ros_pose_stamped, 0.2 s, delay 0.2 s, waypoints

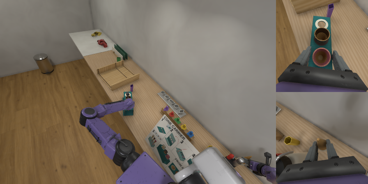R 698 -306 163, 53 33 -79, 53 -85 0, 30. L 457 624 122, 45 47 -76, 70 -71 -2, 70. Base. Camera -75 64 1065, 53 46 -71, 71 -70 7
right_pose: {position: {x: 0.6977, y: -0.3061, z: 0.1630}, orientation: {x: -0.908, y: -0.261, z: -0.315, w: 0.090}}
right_gripper: {position: 0.0299}
left_pose: {position: {x: 0.4569, y: 0.6245, z: 0.1219}, orientation: {x: -0.868, y: -0.354, z: -0.319, w: 0.140}}
left_gripper: {position: 0.0704}
base: {forward: 0.0000, left: 0.0000, turn_left: 0.000}

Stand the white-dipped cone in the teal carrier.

right_pose: {position: {x: 0.6913, y: -0.3089, z: 0.2301}, orientation: {x: -0.909, y: -0.257, z: -0.314, w: 0.092}}
right_gripper: {position: 0.0284}
left_pose: {position: {x: 0.4487, y: 0.6151, z: 0.1449}, orientation: {x: -0.868, y: -0.354, z: -0.319, w: 0.139}}
